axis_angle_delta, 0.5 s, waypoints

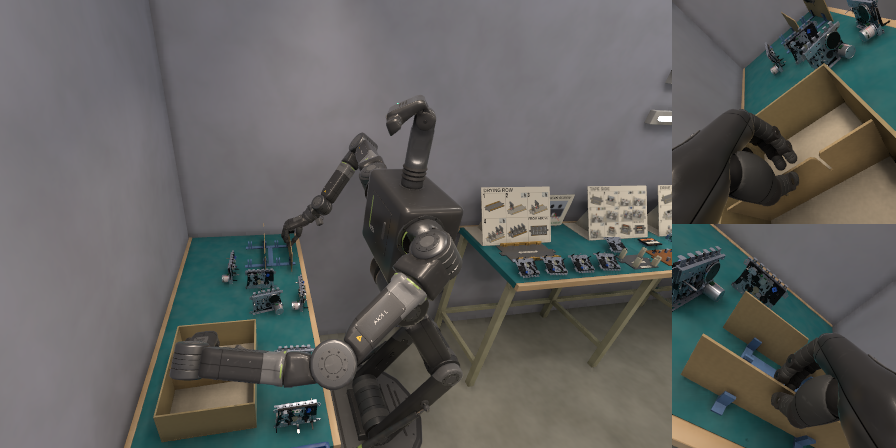R 281 -450 865, 16 -1 -99, 99 -3 16, 0, tips 15 40 123, 24 51 125, 6 52 125, -10 43 56, -22 42 51. L 545 140 887, 0 -16 -99, -2 99 -16, 8, tips 15 -36 125, 24 -58 125, 6 -58 125, -10 -41 66, -21 -40 59. Base. Camera 402 788 1686, -22 -84 -50, -98 21 8

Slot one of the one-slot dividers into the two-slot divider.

right position: 0.0 0.0 4.6; gripper: 0.0; thumb: 0.6 3.7 -2.2; index: -0.5 -2.0 -1.1; middle: -0.1 -2.1 -1.4; ring: 0.0 0.0 0.0; little: 0.0 0.0 0.0
left position: 0.0 0.0 3.0; gripper: 3.5; thumb: 0.0 1.4 0.0; index: 0.0 -1.4 0.0; middle: 0.0 -1.4 0.0; ring: 0.0 0.0 0.0; little: 0.0 0.0 -0.1
base: 0.0 0.0 0.0
